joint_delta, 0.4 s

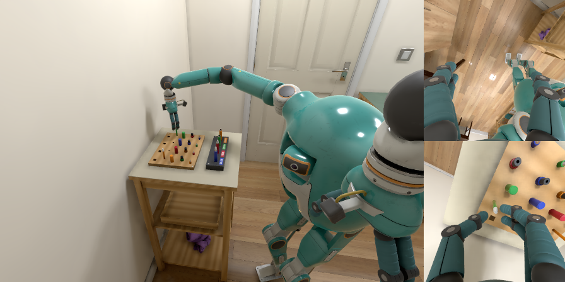R joints 83 86 -76 61 -74 85 78, 495 -564 931, -3 5 -100, -10 99 6, 21, tips 0 -20 145, 12 18 147, -12 19 146. L joints 28 126 15 106 -47 103 -59, 318 371 1203, 0 0 -100, 0 -100 0, 126, tips 0 75 145, 12 -74 147, -12 -74 147. Torso joints 456. Base. Camera 562 499 1525, -21 -81 -55, -97 26 -1

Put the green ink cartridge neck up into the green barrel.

R494498500500501493500487t500507500i500491499m500494500 B500500500
